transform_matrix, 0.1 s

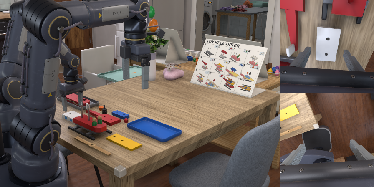R 386 -202 357, 0 0 -100, 0 -100 0, 110. L 386 414 66, 0 0 -100, -96 -29 0, 81. Base. Camera -161 -1186 693, 47 82 -32, 87 -50 0
right matrix: 1.000 0.000 -0.002 0.386 0.000 -1.000 -0.001 -0.202 -0.002 0.001 -1.000 0.357; gripper: 0.110
left matrix: 0.292 -0.956 -0.002 0.386 -0.956 -0.292 -0.003 0.414 0.003 0.003 -1.000 0.066; gripper: 0.081
base: 0.000 0.000 0.000

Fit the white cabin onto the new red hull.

right matrix: 1.000 0.000 -0.001 0.385 0.000 -1.000 -0.001 -0.203 -0.001 0.001 -1.000 0.357
left matrix: 0.266 -0.964 -0.002 0.386 -0.964 -0.266 0.003 0.414 -0.004 0.001 -1.000 0.056
